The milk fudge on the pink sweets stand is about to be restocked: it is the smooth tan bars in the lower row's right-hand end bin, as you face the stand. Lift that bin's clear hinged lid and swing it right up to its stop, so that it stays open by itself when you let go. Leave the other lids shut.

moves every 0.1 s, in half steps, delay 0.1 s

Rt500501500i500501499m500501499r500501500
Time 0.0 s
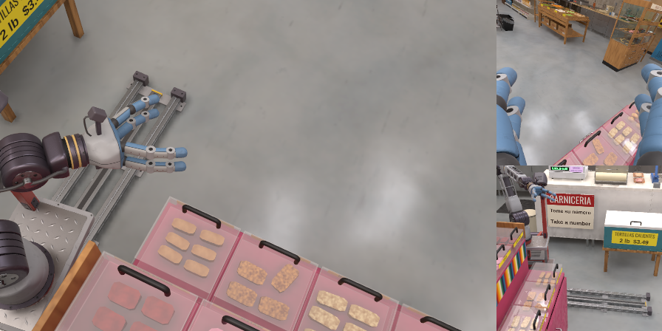C563 R481702368591517538541477412126t518426647i518574647m482574647r482426647e337687307

Rt500499499i500513494m500513494r500502500
Rt500514504i500513493m500513493r500514504
Rt500518506i500513493m500513493r500514504
Rt500517505i500511494m500511494r500514504
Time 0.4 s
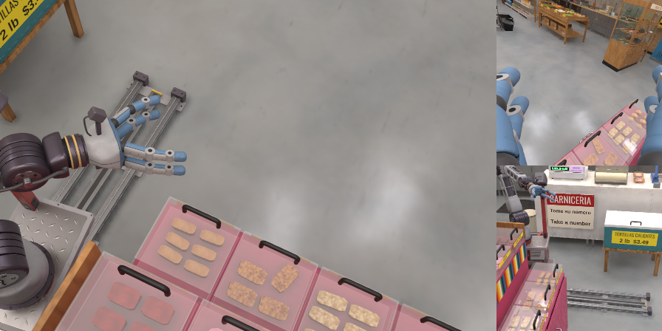C563 R481702368591517538541477412126t518434649i518585641m482585641r482434649e337687307

Rt500510502i500507496m500507496r500514503
Ri500504497m500504497r500512502
Rt500503500
Rt500503500r500506500
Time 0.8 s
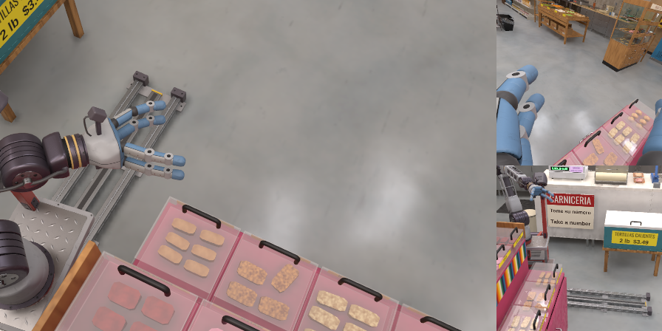C563 R481702368591517538541477412126t518448652i518593636m482593636r482450652e337687307

hold
Rt500503500r500504500
Rt500503499r500504499
Rt500503499
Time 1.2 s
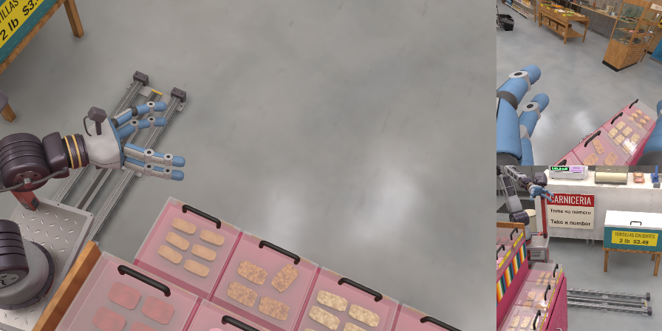C563 R481702368591517538541477412126t518451652i518594636m482594636r482455652e337687307

Rt500503499r500503499
Rt500505499r500504499 B500502499
Rt500505499r500504499 B501506496
Rt500505499r500504499 B502512492
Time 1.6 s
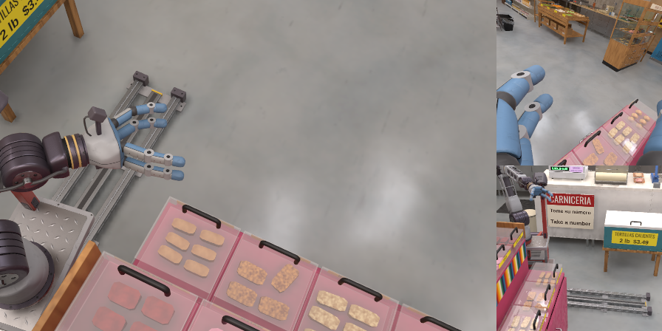C563 R481702368591517538541477412121t518457651i518594636m482594636r482460651e337687308

Rt500505499r500504499 B502519489
Rt500505499r500504499 B503525485
Rt500505499r500503499 B504531481
Rt500505498r500503498 B504537477
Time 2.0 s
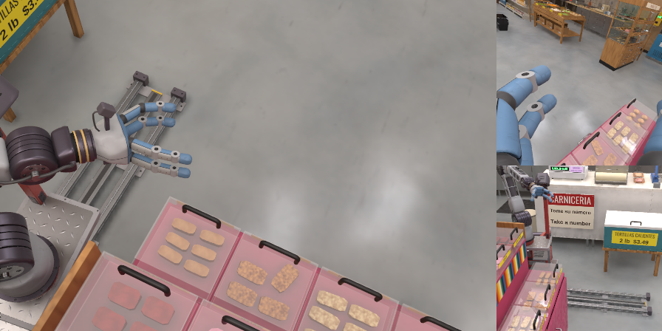C563 R486702370592517535538477410115t518463650i518594636m482594636r482465650e339687314

Rt500504498r500503498 B504543474
Rt500504498r500503498 B503548472
Rt500505498r500503499 B502552469
Rt500505498r500502499 B502557466
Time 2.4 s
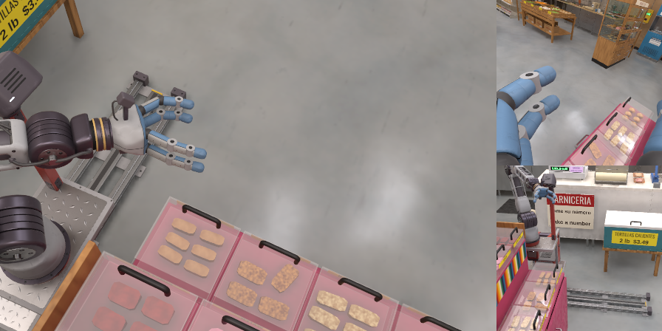C563 R493702374595517527530477407109t518469647i518594636m482594636r482469647e343687328

Rt500505498 B501562463
B498566462
B496568460
Rt500499500 B495570459
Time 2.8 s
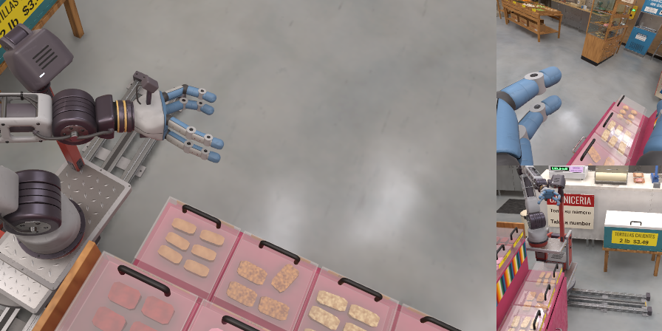C563 R503702380597517517520477405103t518474645i518594636m482594636r482471647e349687350

B492572458
B489573457
B488573457
B485573457
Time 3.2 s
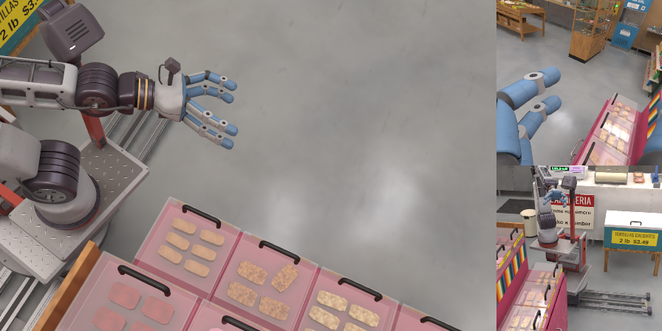C563 R512702387599517504508477403104t518473645i518594636m482594636r482471647e355687377

B482571457
B481569458
B480567459
B478564461
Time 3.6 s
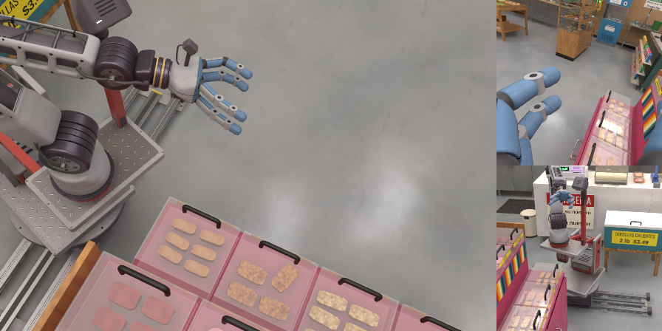C563 R519702395598517492496477403104t518473645i518594636m482594636r482471647e362687405

B477559463
B478555465
B478550467
B478545470
